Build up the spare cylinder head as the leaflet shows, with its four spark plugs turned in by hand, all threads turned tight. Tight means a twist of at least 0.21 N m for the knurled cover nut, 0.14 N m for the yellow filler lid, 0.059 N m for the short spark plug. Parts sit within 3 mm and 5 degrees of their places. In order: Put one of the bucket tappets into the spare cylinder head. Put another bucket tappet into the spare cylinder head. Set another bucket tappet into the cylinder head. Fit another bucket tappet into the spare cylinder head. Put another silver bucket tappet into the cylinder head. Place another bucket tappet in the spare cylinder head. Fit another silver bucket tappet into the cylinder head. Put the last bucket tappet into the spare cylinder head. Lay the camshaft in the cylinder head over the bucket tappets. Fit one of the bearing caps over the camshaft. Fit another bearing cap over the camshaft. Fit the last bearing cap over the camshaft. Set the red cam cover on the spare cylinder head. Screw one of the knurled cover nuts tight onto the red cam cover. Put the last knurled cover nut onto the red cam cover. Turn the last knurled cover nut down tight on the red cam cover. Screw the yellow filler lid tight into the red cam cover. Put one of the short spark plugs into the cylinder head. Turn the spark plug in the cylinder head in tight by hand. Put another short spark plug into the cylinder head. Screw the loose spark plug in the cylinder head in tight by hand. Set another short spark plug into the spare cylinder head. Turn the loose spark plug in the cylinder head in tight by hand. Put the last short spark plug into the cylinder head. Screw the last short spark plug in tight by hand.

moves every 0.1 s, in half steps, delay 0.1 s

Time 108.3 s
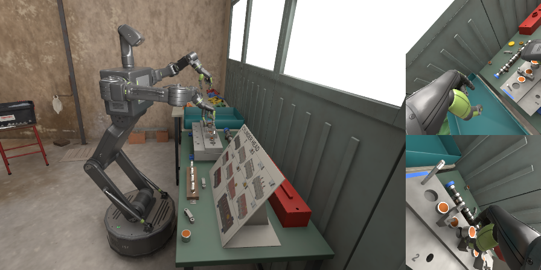C524 R512612551512594468596496526014t517525625i516565626m507545563r490543556l478542551e469555484 L503569614500600500401500516025t515481624i515425625m506457574r490460566l479461559e435548675

R498514498498500500500e501500508
R500528498496500499500
R498526500t501518495i502481494
R498520500
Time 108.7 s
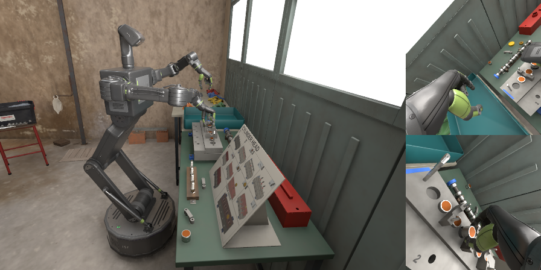C524 R512616551512593466596497526014t517525625i516565626m507545563r490543556l478542551e469556485 L503569614500600500401500516025t515481624i515425625m506457574r490460566l479461559e435548675

R498516498
R496514497
R496508497
hold
